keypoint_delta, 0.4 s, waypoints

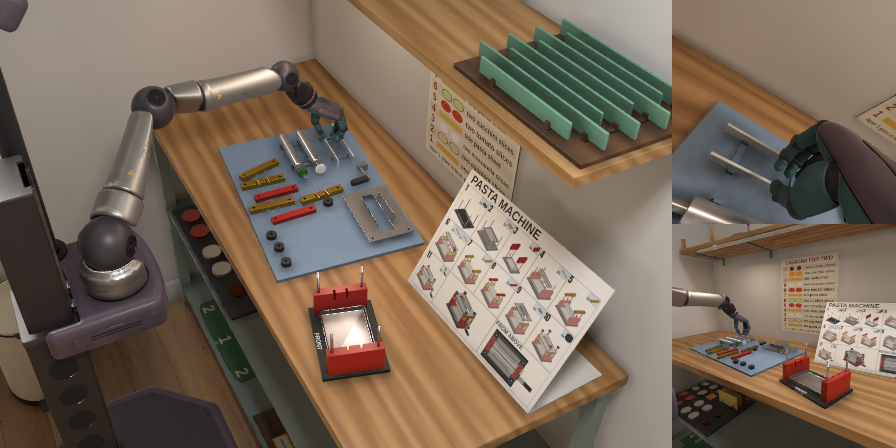R -36 1228 1805, 0 100 0, 97 0 26, 10, tips 16 36 123, 21 61 124, 4 61 125, -12 63 121, -27 64 109. Base. Camera 1290, -1 65 76, 100 1 0

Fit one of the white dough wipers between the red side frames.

R498527500498500498508499501t499495501i500502501m500501501r500500500l500501500
